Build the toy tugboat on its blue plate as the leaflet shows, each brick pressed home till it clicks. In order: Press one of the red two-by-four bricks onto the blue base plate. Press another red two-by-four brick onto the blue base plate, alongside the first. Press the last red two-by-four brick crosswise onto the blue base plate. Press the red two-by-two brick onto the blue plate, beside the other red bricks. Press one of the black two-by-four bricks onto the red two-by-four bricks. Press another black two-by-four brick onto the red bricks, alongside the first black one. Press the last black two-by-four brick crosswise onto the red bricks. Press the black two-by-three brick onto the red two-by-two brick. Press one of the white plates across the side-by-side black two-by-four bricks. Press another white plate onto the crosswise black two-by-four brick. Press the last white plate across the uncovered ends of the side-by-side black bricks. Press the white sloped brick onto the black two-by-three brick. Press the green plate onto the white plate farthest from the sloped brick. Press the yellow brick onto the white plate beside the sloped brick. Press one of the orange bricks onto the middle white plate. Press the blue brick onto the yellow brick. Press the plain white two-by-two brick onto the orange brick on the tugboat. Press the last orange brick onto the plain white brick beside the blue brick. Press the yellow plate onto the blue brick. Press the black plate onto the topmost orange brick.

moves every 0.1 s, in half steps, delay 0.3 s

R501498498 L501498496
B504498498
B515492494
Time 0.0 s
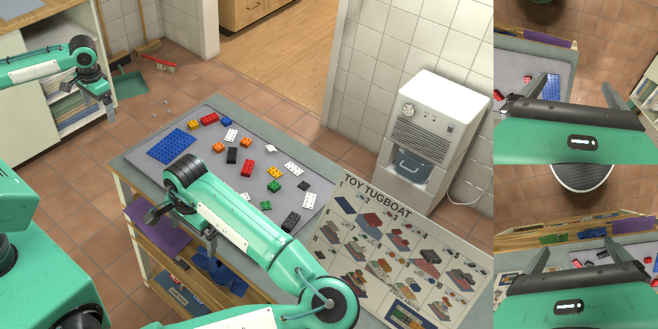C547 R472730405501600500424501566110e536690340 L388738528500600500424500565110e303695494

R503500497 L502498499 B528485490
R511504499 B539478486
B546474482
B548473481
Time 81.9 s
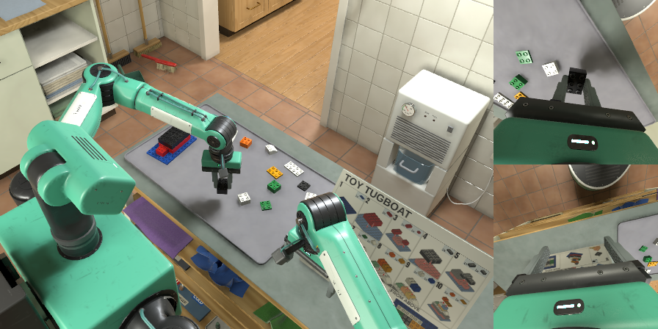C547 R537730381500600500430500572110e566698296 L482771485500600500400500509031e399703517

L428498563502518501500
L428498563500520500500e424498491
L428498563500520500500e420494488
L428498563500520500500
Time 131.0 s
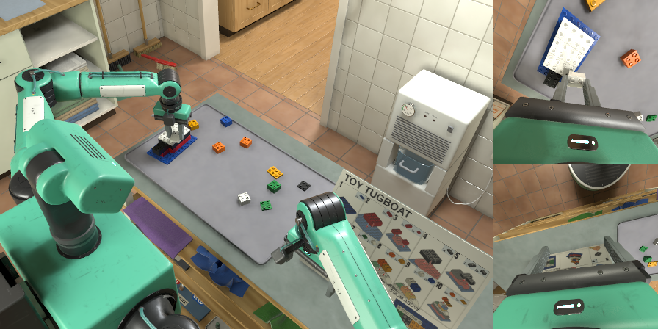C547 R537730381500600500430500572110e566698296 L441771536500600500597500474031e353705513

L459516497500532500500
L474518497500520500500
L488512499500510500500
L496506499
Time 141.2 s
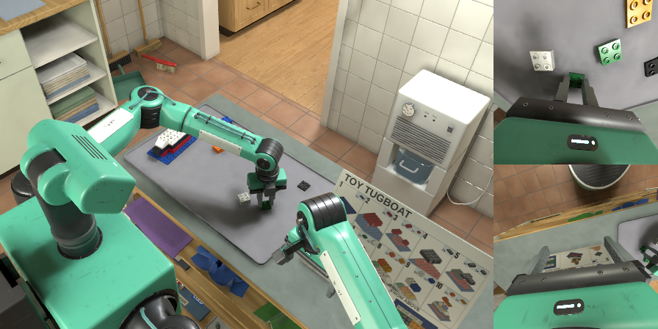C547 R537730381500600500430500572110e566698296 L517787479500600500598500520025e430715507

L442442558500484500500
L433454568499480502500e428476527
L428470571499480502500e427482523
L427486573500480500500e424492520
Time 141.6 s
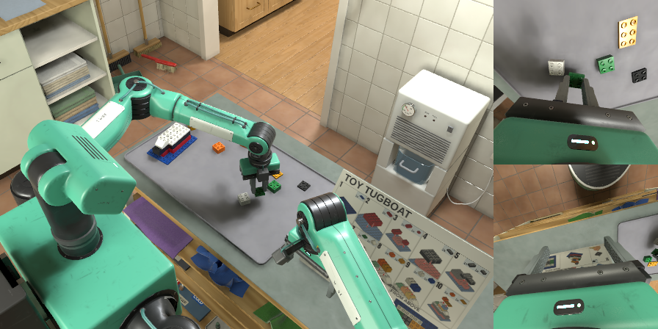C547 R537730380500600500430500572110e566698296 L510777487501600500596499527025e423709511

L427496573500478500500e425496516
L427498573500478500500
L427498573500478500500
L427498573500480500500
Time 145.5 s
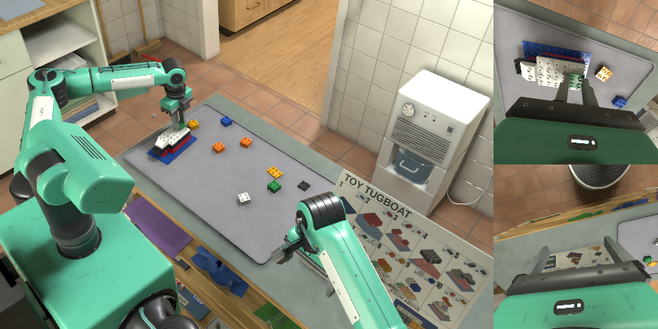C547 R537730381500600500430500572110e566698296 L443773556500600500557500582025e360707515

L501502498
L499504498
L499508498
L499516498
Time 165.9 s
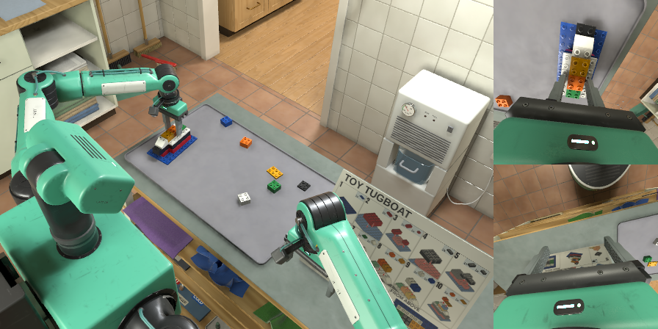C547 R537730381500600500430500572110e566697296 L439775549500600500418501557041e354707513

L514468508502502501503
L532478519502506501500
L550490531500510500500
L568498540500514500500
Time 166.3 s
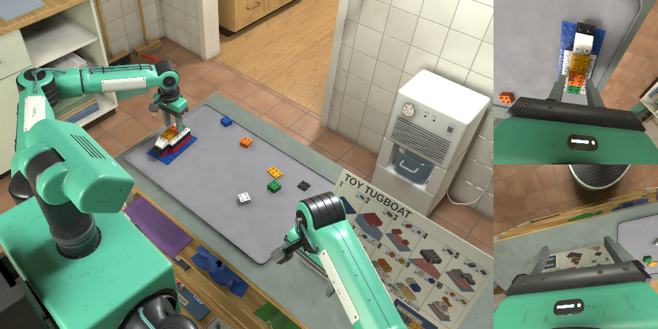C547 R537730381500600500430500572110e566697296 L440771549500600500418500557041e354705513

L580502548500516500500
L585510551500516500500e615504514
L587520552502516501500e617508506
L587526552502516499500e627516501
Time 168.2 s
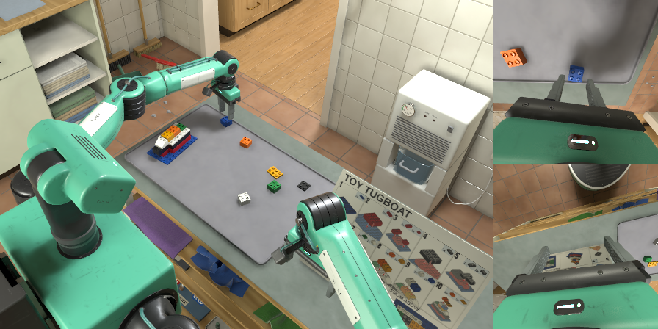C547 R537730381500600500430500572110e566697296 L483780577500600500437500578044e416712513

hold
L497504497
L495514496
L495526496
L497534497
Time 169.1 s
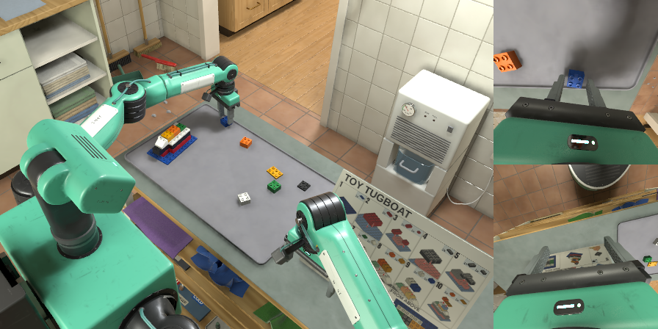C547 R537730381500600500430500572110e566697296 L482786576500600500437500578044e415715513

L497498497
L497498497500500500475
hold
hold
hold
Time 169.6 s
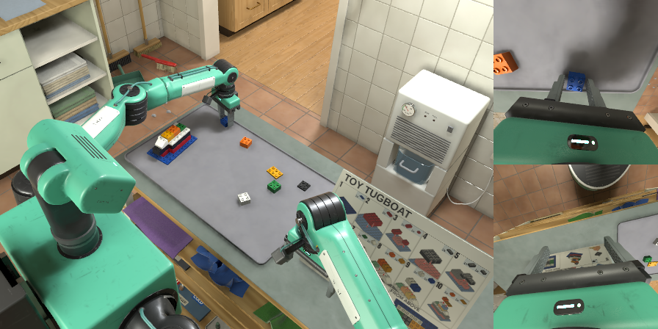C547 R537730381500600500430500572110e566697296 L483788576500600500437500578044e416717513

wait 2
L499492498
L497486497
L493478494
L488470490501498498500
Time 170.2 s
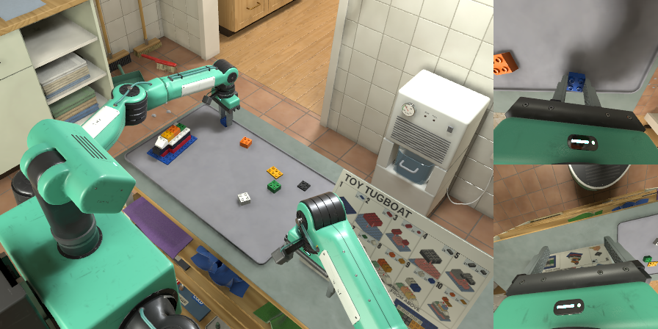C547 R537730381500600500430500572110e566697296 L483788576500600500437500578031e416717513

L474458482501496498500e452472515
L458452472500494500500e434464521
L443448461498490499500
L431450451498488499500
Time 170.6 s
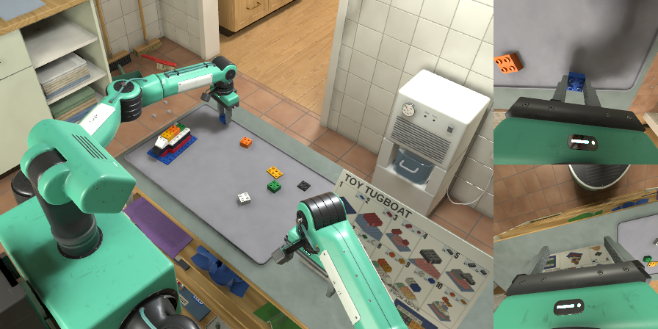C547 R537730381500600500430500572110e566697296 L481783575500600500436500577031e412715514

L424450447498488499500
L420458444498486501500
L420466444498486501500e407484497
L420476444498486501500e411488491
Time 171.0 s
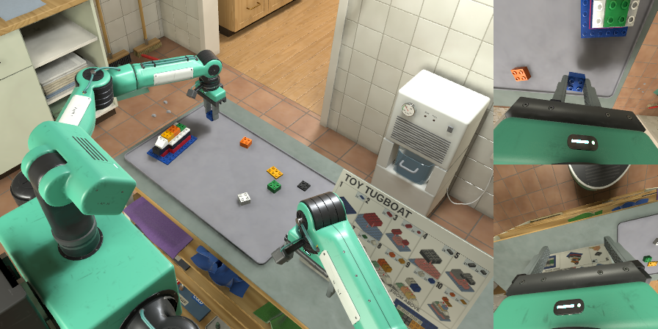C547 R537730381500600500430500572110e566698296 L469773566501600501431500572031e392707518

L420488444500486500500e412494488
L420496444500486500500e414500482
L427496450498488499500
L436500455498490501500
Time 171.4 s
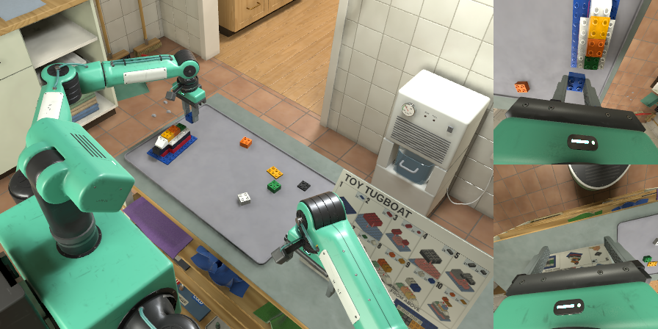C547 R537730381500600500430500572110e566697296 L452767555500600500424500565031e370703517

L452504465499492502500
L465508476500494500500
L481508486
L491504493
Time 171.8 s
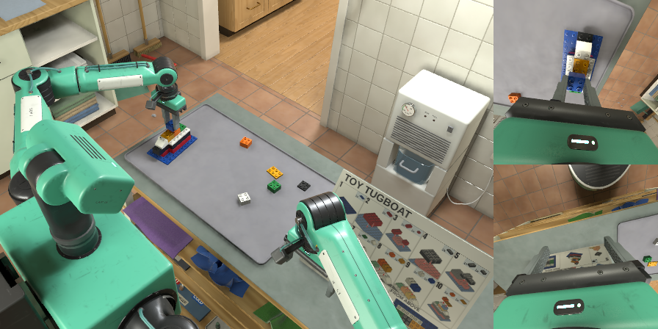C547 R537730381500600500430500572110e566697296 L437767544500600500419500558031e352704513

hold
hold
hold
hold
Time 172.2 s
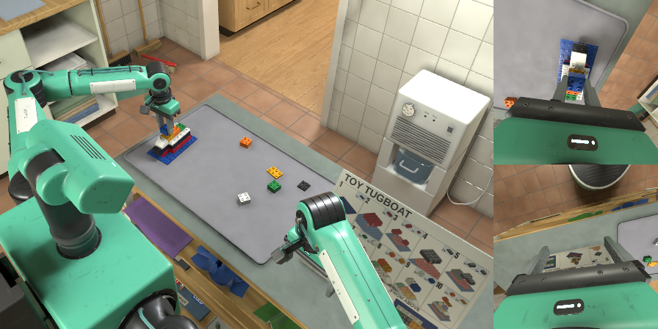C547 R537730381500600500430500572110e566697296 L434768542500600500418500557031e347705511

hold
L501500498
hold
L501498498
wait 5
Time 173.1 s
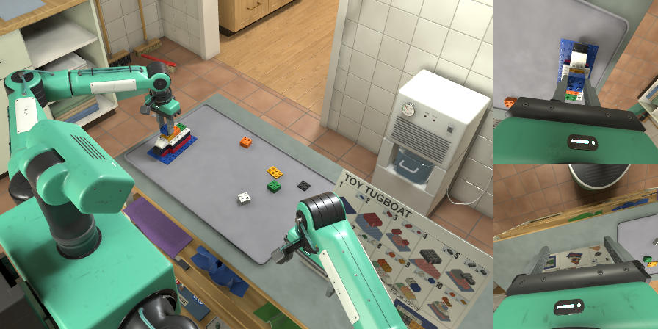C547 R537730381500600500430500572110e566697296 L434768542500600500418500557031e347705511

L499502498
L499504496
L497504495
L499502498
L499502498
L499502498
L499508498
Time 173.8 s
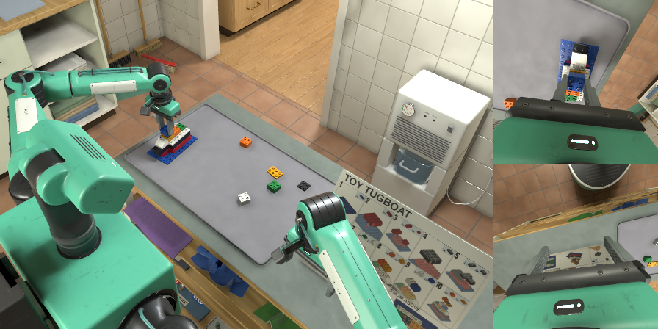C547 R537730381500600500430500572110e566697296 L434769542500600500418500557031e347705511

L499514498
L499518498
L499518498
hold
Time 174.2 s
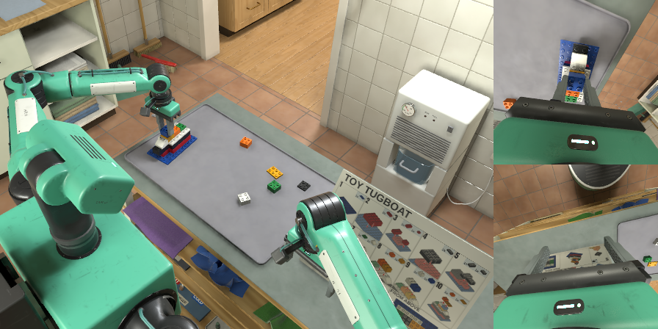C547 R537730381500600500430500572110e566697296 L434770542501600500418500557031e347705511

hold
L499512498
L499504498
L499500498
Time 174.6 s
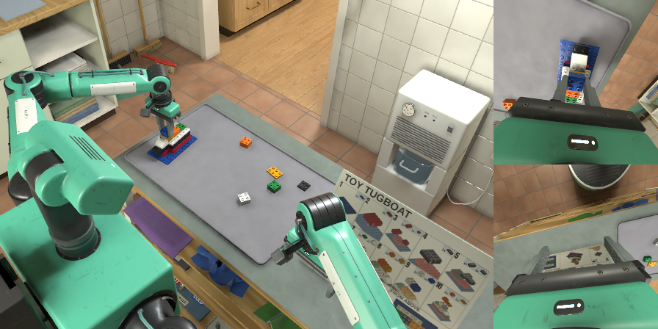C547 R537730380500600500430500572110e566697296 L434770542501600501418500557031e347705511

L499498498498500499510
hold
L499496498500500500500
hold
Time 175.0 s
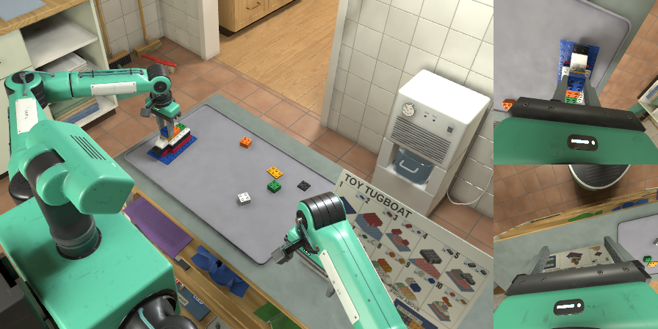C547 R537730381500600500430500572110e566697296 L434770542500600501418500557031e347706511

hold
hold
L501490498
L501480498
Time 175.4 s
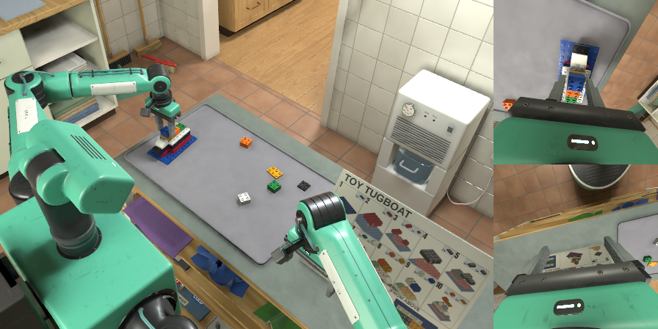C547 R537730381500600500430500572110e566697296 L434770542500600500418500557041e347706511

L506470493500502500500
L513466485500504500503
L529474471500508500500e526488510
L546486457500512500500e540486513
L561494445500516500500
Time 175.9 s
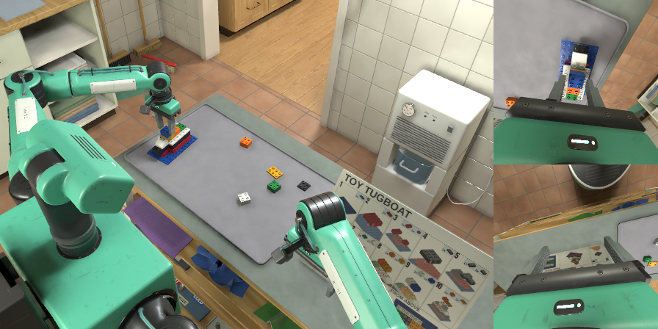C547 R537730381500600500430500572110e566697296 L435767542500600500418500557041e347705511

L572496435500518500500
L578498429500520500500
L577504426500520500500
L577508428500520500500e577498516
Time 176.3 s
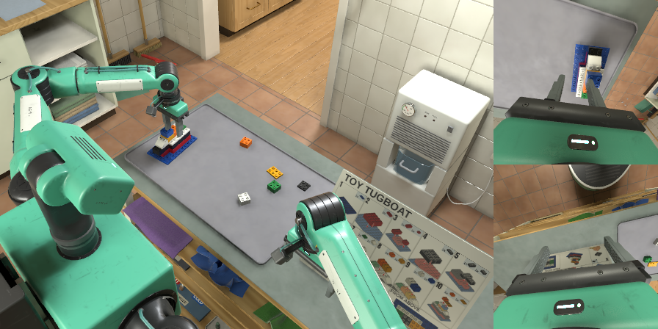C547 R537730381500600500430500572110e566698296 L444763533500600500423500564044e353703513

L577514428500520500500e582498513
L578520429500520500500e585500509
L578526431500520500500
L578530431501522498500
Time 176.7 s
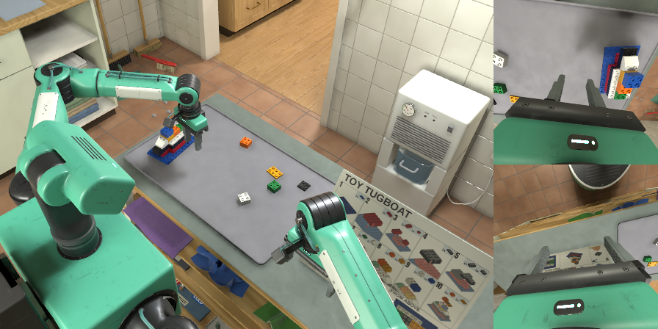C547 R537730381500600500430500572110e566697296 L461764518500600500433500574044e369702517

L576536430499522498500
L574536430498520499500
L575532432500518500500e595512487
L567526440501516498500
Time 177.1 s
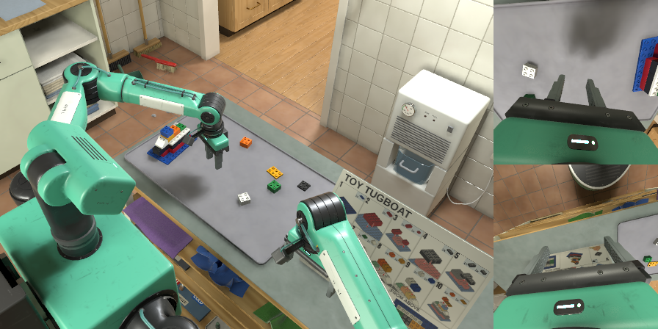C547 R537730381500600500430500572110e566697296 L478770504500600501446499584044e388704518

L553520451501514498500
L535514466500510500500
L521506479500506500500
hold
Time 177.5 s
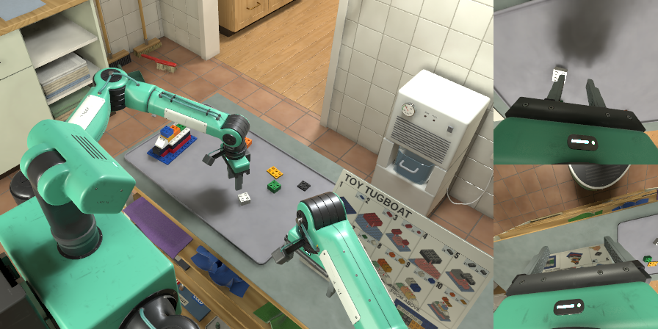C547 R537730381500600500430500572110e566697296 L495777490500600500458500591044e407707516

L501498498
L498498499
hold
hold
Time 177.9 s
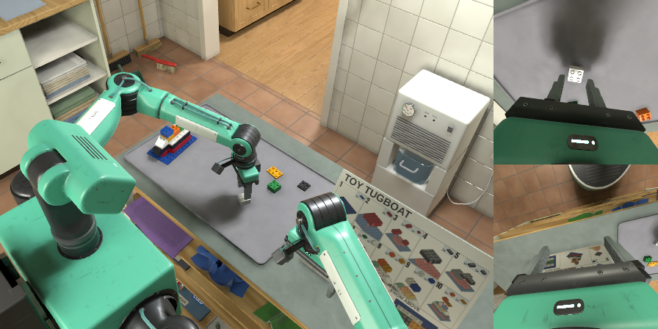C547 R537730381500600500430500572110e566697296 L500779484499600500463500593044e414709514

hold
hold
L496498501
L495498503
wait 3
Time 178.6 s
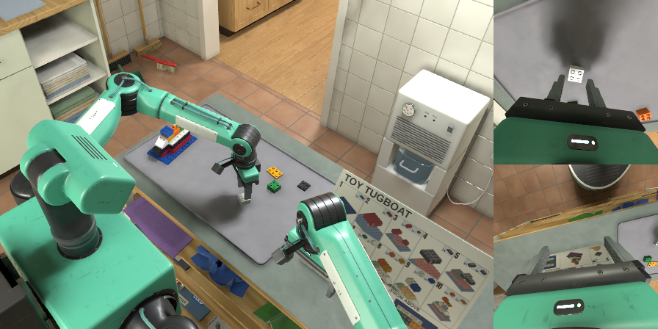C547 R537730381500600500430500572110e566697296 L500779484500600500463500593044e414709514

L496506499
L496516499500502500500
L496528499
L498536499
L498530499
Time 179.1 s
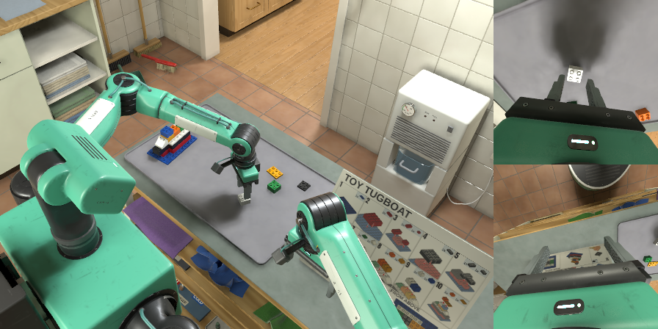C547 R537730381500600500430500572110e566697296 L500780485500600500463500593044e414709514

L499520498
L498508499501500498500
L498502499e504494499
Le504492499
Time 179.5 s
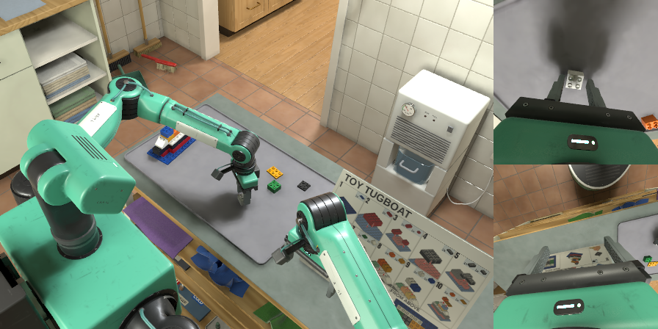C547 R537730381500600500430500572110e566697296 L500787485499600500463500593044e414713514

L498498499500500500475
hold
hold
hold
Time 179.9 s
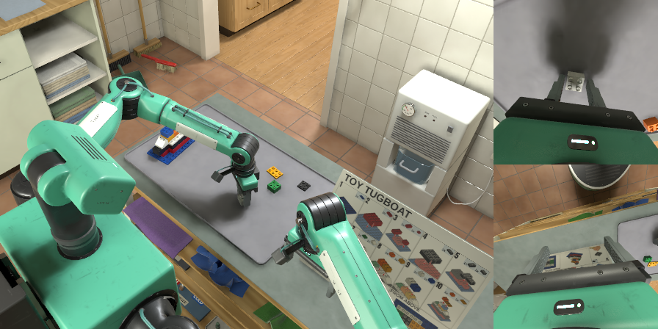C547 R537730381500600500430500572110e566697296 L500788484500600500463500593044e414712514

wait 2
L493494504500498500500
L484488512500496500500
L474478526500494500500
L462470537500490500500
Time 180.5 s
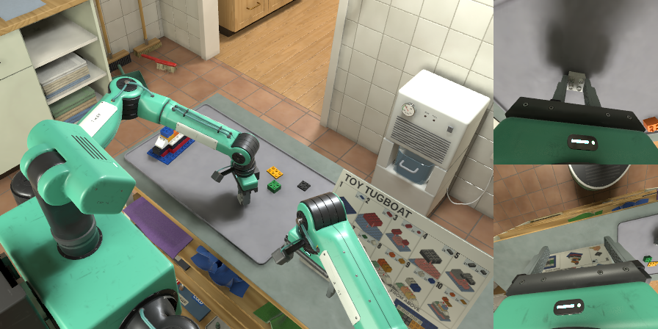C547 R537730381500600500430500572110e566697296 L500788484500600500463500593031e414712514

L450460552500486500500
L441454562500484500500
L435450567500484500500
L435450569500482500500e425474508
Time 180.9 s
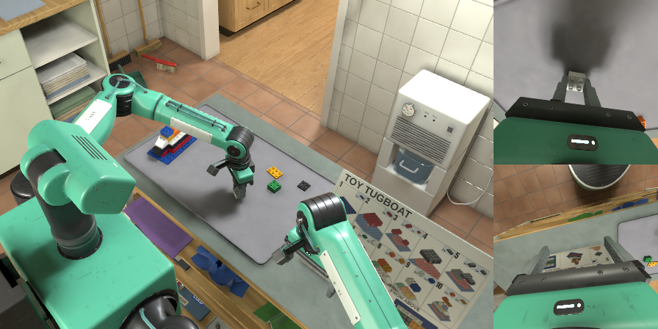C547 R537730381500600500430500572110e566697296 L495784490500600500459500591031e408710515

Re501498502 L435450567500482500500e428474505
L435450569500482500500e429476501
L435454569500482500500
L435458569499482502500
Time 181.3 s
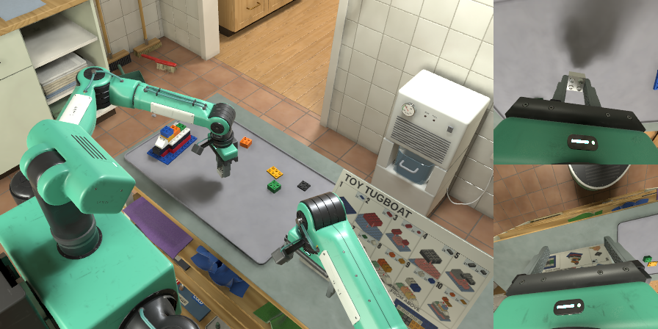C547 R537730381500600500430500572110e566697296 L482774504500600500448500585031e391706518

L433468566499482502500
L435478567500482500500
L435488569502482501500
L435494569502482501500e453498491
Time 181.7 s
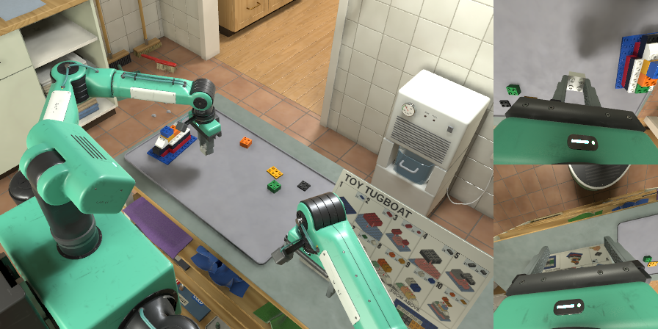C547 R537730381500600500430500572110e566697296 L468764518500600500437500577031e375702518

L435498567500482500500e459496490
L438498565500482500500
L444500559502486501500
L453502549502488501500
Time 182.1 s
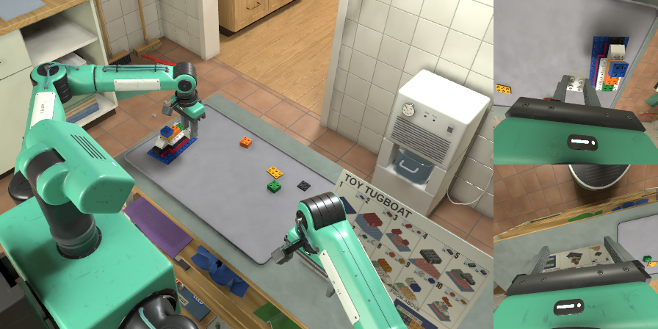C547 R537730381500600500430500572110e566697296 L454761533500600500427500568031e363702516

L465508534500490500500
L477516523500494500500
L488522511
L495526503502498501500
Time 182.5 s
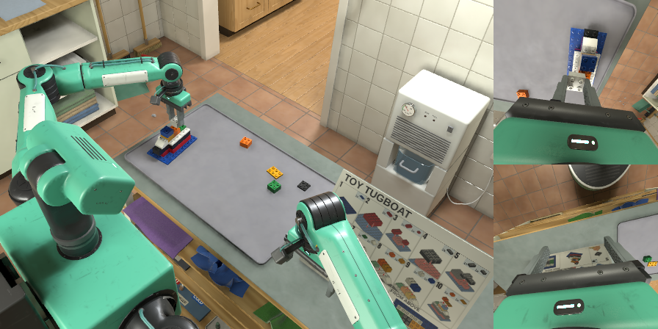C547 R537730381500600500430500572110e566698296 L442762546500600500420500560031e355702514

L499520498
L499512496
L501504498
hold
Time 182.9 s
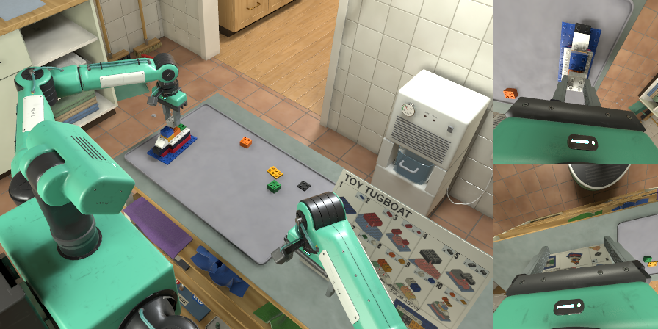C547 R537730381500600500430500572110e566698296 L439767550500600500418500557031e354704513

hold
hold
hold
hold
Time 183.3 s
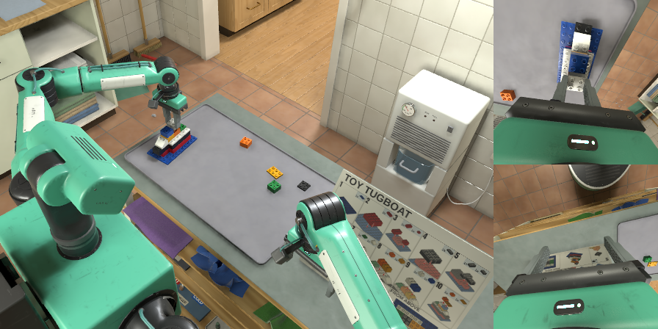C547 R537730381500600500430500572110e566698296 L439769550500600500418500557031e354705513

L501496496
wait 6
L497500495
L496500493
L496502493
L497502495
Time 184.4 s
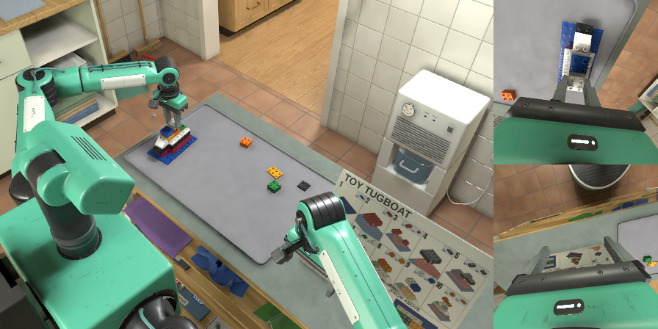C547 R537730381500600500430500572110e566698296 L439768549500600500418500557031e354705513

L499502498
L499502498
L499502498
L499502498
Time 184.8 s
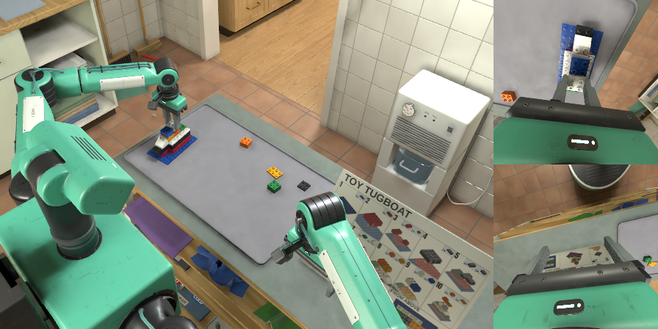C547 R537730381500600500430500572110e566698296 L439769549500600500418500557031e353705513

L499508498
L499514498
L499518498
L499518498
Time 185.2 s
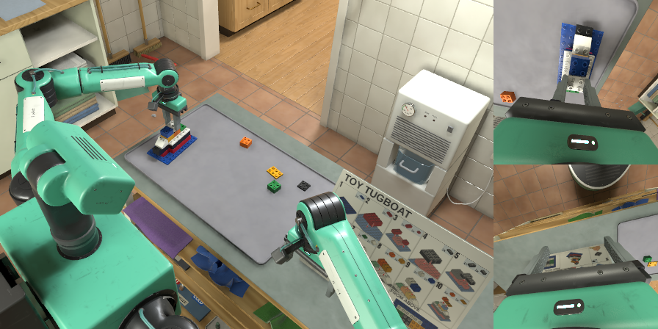C547 R537730381500600500430500572110e566698296 L439770549500600501418500557031e353705513

L499518498498500499500
hold
hold
L499510498
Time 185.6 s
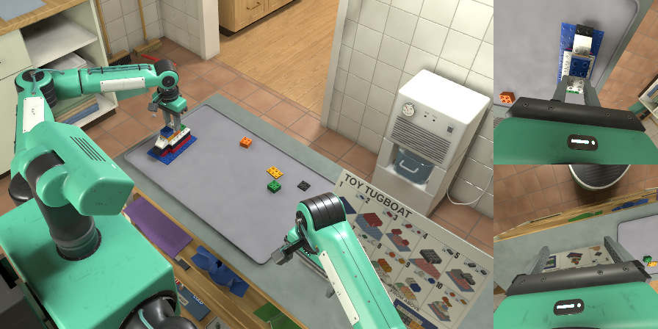C547 R537730380500600500430500572110e566698296 L439770549500600501418500557031e353705513

L499504498
L499500498e504494501
L499498498500500500510
hold
hold
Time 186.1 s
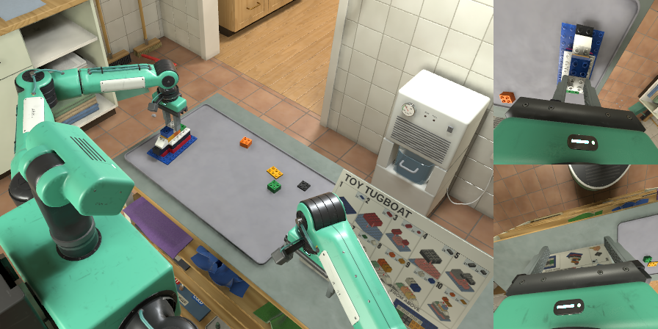C547 R537730381500600500430500572110e566698296 L439770549500600500418500557031e353706513

L499496498
hold
hold
hold
L498490499
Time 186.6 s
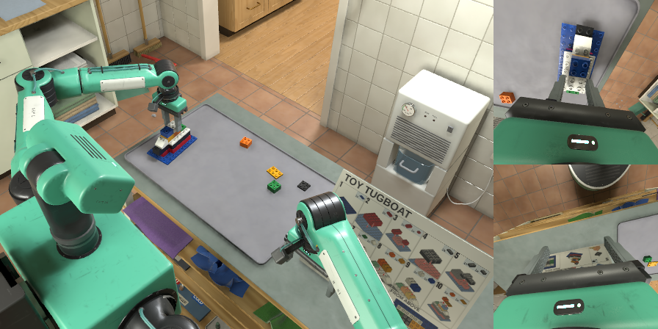C547 R537730381500600500430500572110e566697296 L439771548500600500418500557041e353705513

L501482498
L507472498
L517468499500498500503
L538472498
L557482497500498500500
